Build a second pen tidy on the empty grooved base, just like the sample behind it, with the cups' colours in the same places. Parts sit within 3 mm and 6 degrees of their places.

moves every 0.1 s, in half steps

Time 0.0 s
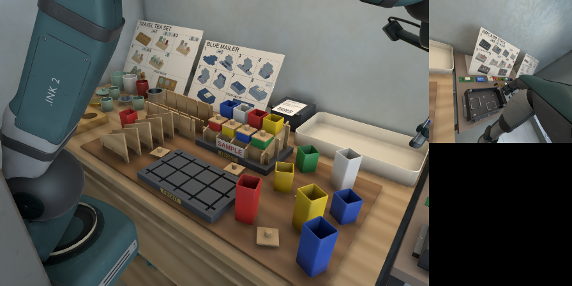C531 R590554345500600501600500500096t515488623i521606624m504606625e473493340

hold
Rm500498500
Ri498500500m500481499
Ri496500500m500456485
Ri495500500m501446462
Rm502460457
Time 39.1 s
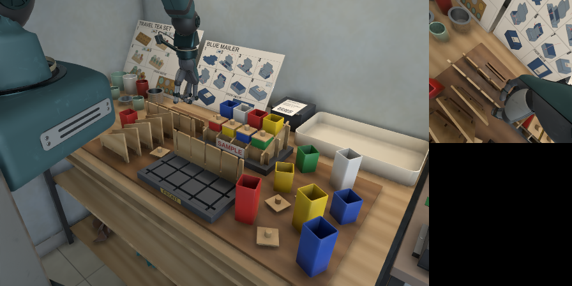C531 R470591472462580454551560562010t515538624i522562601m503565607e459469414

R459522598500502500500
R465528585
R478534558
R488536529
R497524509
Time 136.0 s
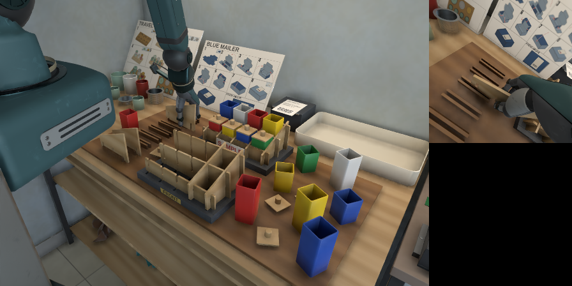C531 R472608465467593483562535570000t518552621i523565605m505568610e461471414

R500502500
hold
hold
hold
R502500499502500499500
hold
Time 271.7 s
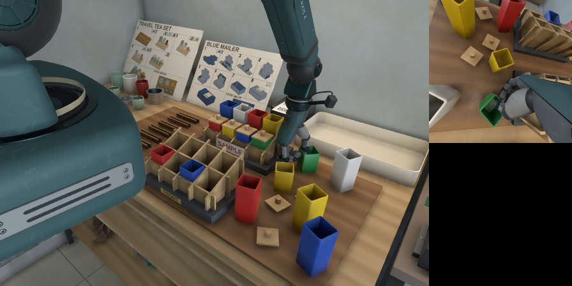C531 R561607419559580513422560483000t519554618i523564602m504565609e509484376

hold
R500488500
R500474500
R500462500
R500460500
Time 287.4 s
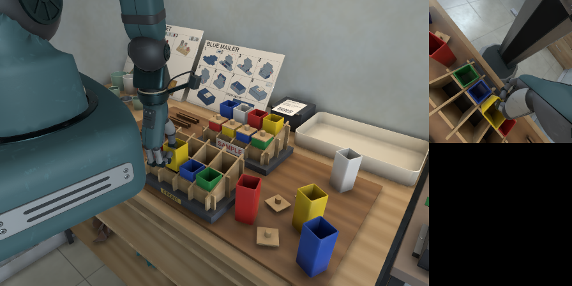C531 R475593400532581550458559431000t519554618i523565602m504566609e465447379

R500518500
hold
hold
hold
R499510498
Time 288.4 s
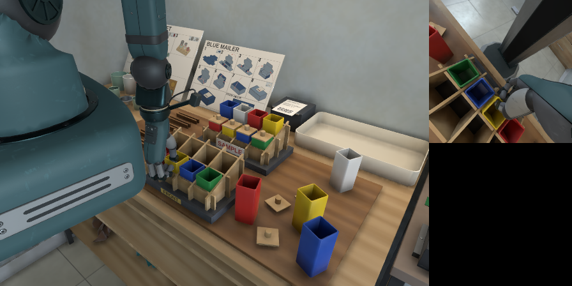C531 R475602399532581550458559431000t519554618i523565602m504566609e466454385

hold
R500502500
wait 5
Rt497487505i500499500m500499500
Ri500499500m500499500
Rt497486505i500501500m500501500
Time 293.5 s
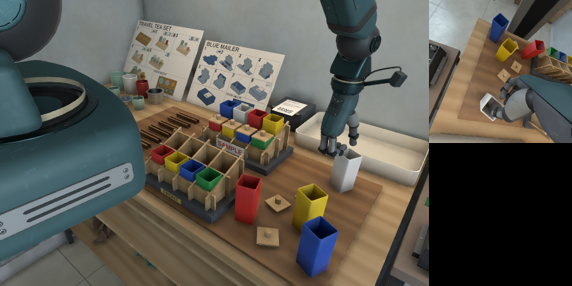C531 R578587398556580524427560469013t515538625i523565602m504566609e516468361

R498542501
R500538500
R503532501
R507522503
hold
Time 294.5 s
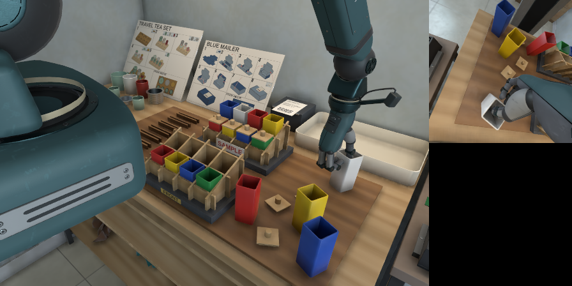C531 R579598398555580523426560469008t516543623i523565602m504566609e518476362

Rt502514495
Rt502511495
Rt502508495
Rt502507495
Rt502508495
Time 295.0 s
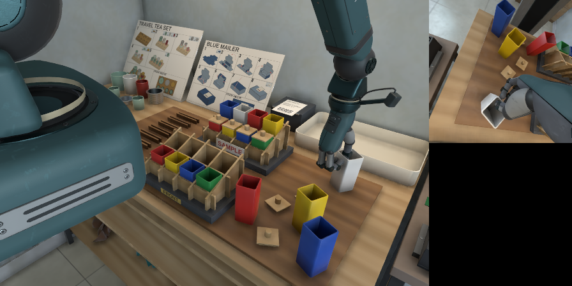C531 R579598398555580523426560469000t519554618i523565602m504567609e518476362

Rt502510493
Rt502511493
Rt501510494
Rt501509495
hold
R500498500
R500488500
R500476500
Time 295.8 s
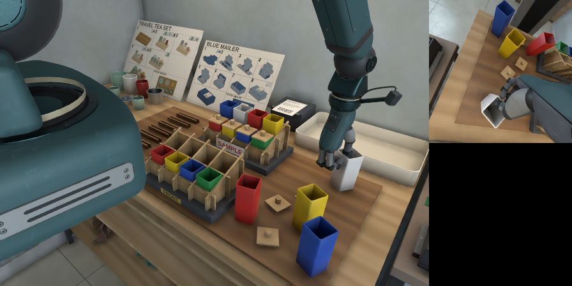C531 R579596398555580523426560469000t519555618i523566602m504568609e518475362

R500464500
R500458500
R500472500
hold
hold
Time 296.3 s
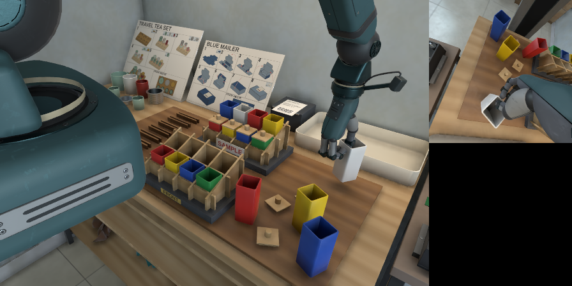C531 R579590398555580523426560469000t519555618i523566602m504568609e517470361

hold
hold
R484480501500498500500
R464462504500494500500
R433452508500488500500
R407454508498484501500
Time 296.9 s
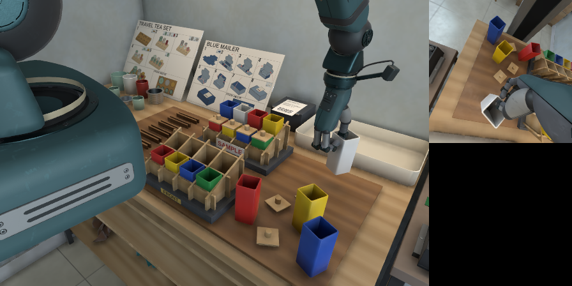C531 R571583399554580526428560466000t519555618i523566602m504568609e512462361

R392458511498480501500
R383462512498478501500
R379466512498478501500
R379470512498478501500
R377474513498476501500
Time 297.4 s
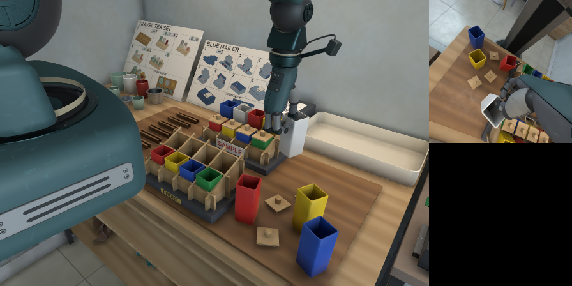C531 R541574403548580535436560453000t519555618i523566602m504568609e495444362

R376476512498476501500
R376478512498476501500
R376480512498476501500
R375484513498476501500
R375486513498478501500
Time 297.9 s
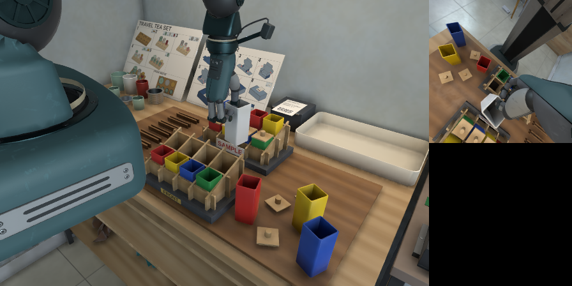C531 R508568407540580544447559440000t519555618i523566602m504568609e477435362

R382492513498478501500
R395500511498480501500
R426516508498486501500
R456526505500490500500
R481520503
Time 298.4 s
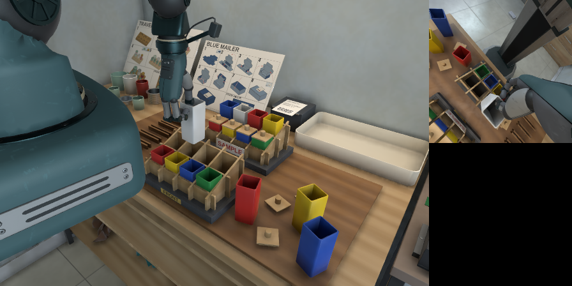C531 R485570409533581549456559432000t519555618i523566602m504568609e466433364

hold
hold
hold
hold
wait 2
R500506500498500501500
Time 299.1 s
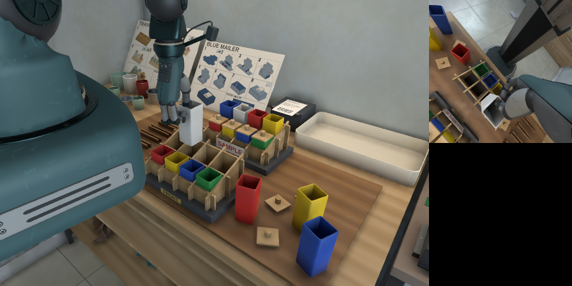C531 R484571410532581549457559432000t519555618i523566602m504568609e466434365

R500512500498498501500
R499514498
R501512497
R501514497
R500516500
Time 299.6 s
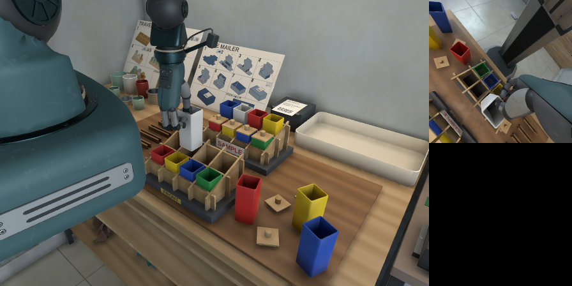C531 R484575409532581549457558431000t519555618i523566602m504568609e466436368

R500520500
R500524500
R500526500
R500524500
R500514500
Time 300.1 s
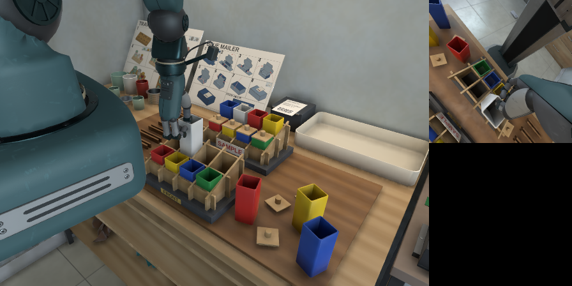C531 R484581410532581549457558431000t519555618i523566602m504568609e468440372

hold
hold
R500510500
R500520500
R500526500
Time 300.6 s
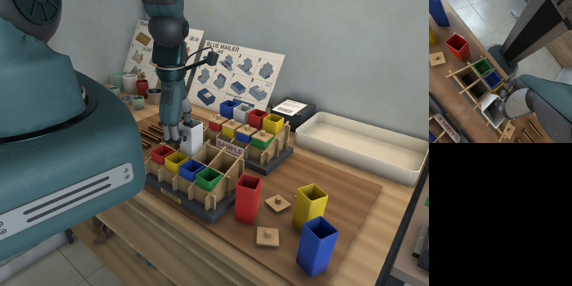C531 R484584410532581549457558431000t519555618i523566602m504568609e468442374

R499526498
R499526498
R499526498
R500524500
R500522500
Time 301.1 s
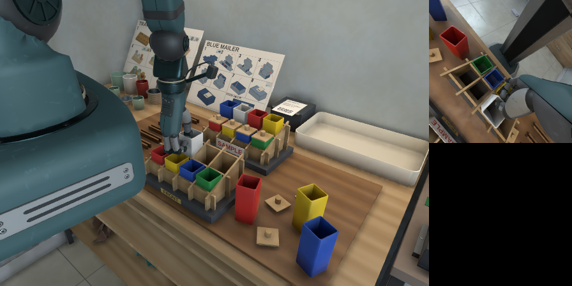C531 R484591410532581549457558431000t519555618i523566602m504568609e469447379

R500518500
R500514500
hold
hold
R501502497
hold
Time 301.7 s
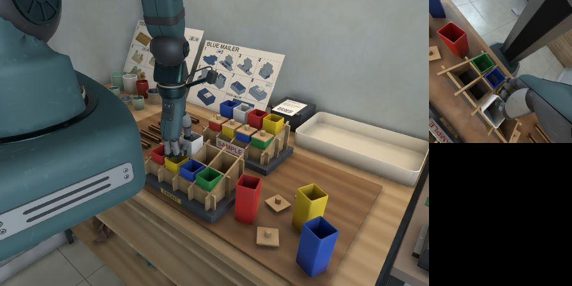C531 R484593410532581549457558431000t519555617i523566602m504568609e470449380

hold
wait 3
Rt498487506i500499500m500499500
Ri500499500m500499500
Rt498486505i500501500m500501500
R500500500t498489503i500501500m500501500
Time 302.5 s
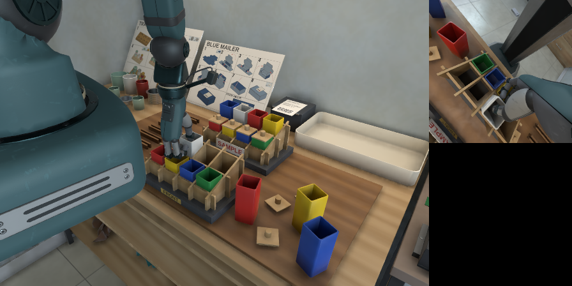C531 R484593409532581549457558431010t516542623i523566602m504567609e470450381

Rt499495501
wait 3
Rt499500500
hold
hold
R499492498
R499480496
R503458491500504500500
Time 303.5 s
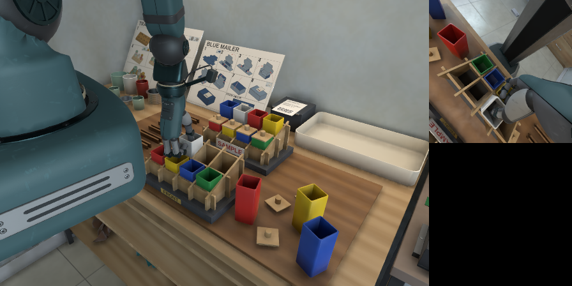C531 R484591409532581549457558431014t515538624i523566602m504568609e469448379

R512442485500514500500
R536442464500536500500
R559454444500556500500
R572468431500568500500
R574476427500572500500
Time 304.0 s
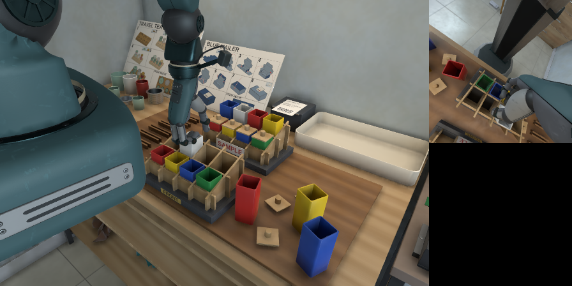C531 R495579398547581535436559451014t515538624i523566602m504568609e474437367

R572482427500572500500
R573486428502572499500
R572490427502572499500
R572492427500572500500
R572494427500572500500
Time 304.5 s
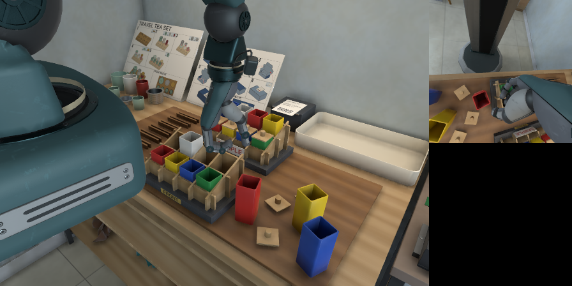C531 R514575377560580498420560501014t515538624i523566602m504568609e485434355

R574496427500572500500
R574500427500572500500
R572504427500572500500
R570508428502572499500
R570514428501572497500
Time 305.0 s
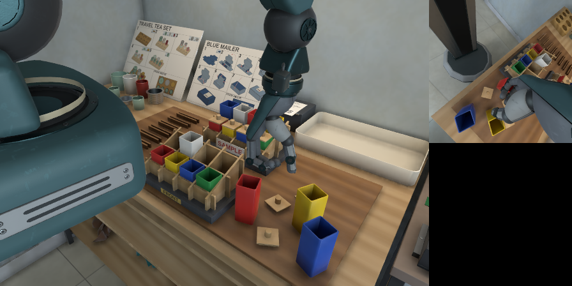C531 R533576356546580462437560550014t515538624i523566602m504568609e498436344

R568526432502566499500
R560538439500558500500
R537548461500536500500
R513550487501514497500
R500532500501502497500
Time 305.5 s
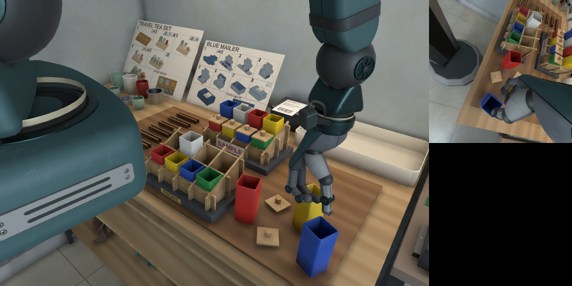C531 R544586342527580446463560571014t515538624i523566602m504568609e512445339

hold
R500502500
hold
hold
hold
